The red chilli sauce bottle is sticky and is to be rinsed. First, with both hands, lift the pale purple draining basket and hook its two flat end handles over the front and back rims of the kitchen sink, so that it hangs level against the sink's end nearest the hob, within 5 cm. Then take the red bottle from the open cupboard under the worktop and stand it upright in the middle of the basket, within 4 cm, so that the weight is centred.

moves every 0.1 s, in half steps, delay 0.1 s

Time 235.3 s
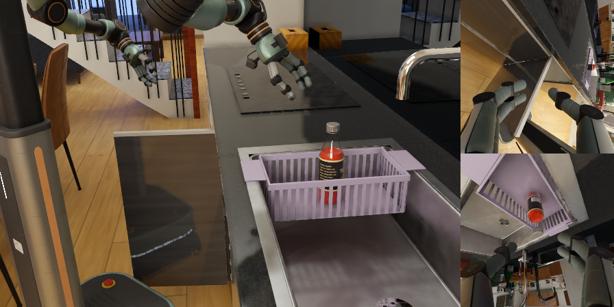C523 R543582534555580475551492586065t500459645i512541646m488540646e477522478 L428608684560568458536430438034t500526645i512475647m488474647e357539644

done
